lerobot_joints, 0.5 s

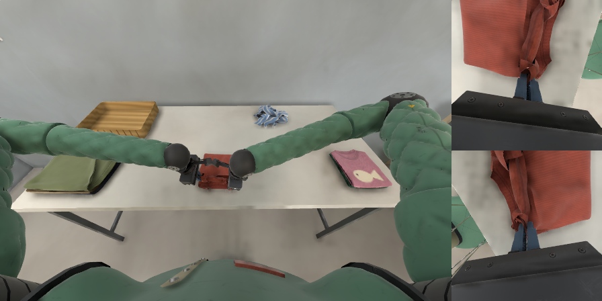R joints 84 36 -111 140 51 -75 26, 479 -22 843, 26 15 -95, 96 -10 24, 5. L joints 83 52 -109 141 54 -68 -2, 495 120 843, 21 -20 -96, -96 12 -24, 4. Torso joints 666. Base. Head 0 48. Camera 141 2 1423, 66 0 -75, 0 -100 0
{"right_j1.pos": 84.5, "right_j2.pos": 35.6, "right_j3.pos": -110.5, "right_j4.pos": 139.7, "right_j5.pos": 50.7, "right_j6.pos": -75.2, "right_j7.pos": 26.0, "right_grip.pos": 4, "left_j1.pos": 82.7, "left_j2.pos": 52.2, "left_j3.pos": -108.5, "left_j4.pos": 141.2, "left_j5.pos": 53.8, "left_j6.pos": -67.8, "left_j7.pos": -2.2, "left_grip.pos": 3, "t1.pos": 665.7, "forward.pos": 0.0, "left.pos": 0.0, "turn_left.pos": 0.0, "pan.pos": 0.1, "tilt.pos": 47.9}

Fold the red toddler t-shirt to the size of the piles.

{"right_j1.pos": 84.4, "right_j2.pos": 35.6, "right_j3.pos": -110.6, "right_j4.pos": 139.7, "right_j5.pos": 50.5, "right_j6.pos": -75.3, "right_j7.pos": 26.0, "right_grip.pos": 0, "left_j1.pos": 82.5, "left_j2.pos": 52.3, "left_j3.pos": -108.6, "left_j4.pos": 141.3, "left_j5.pos": 53.6, "left_j6.pos": -67.8, "left_j7.pos": -2.1, "left_grip.pos": 0, "t1.pos": 665.7, "forward.pos": 0.0, "left.pos": 0.0, "turn_left.pos": 0.0, "pan.pos": 0.1, "tilt.pos": 47.8}
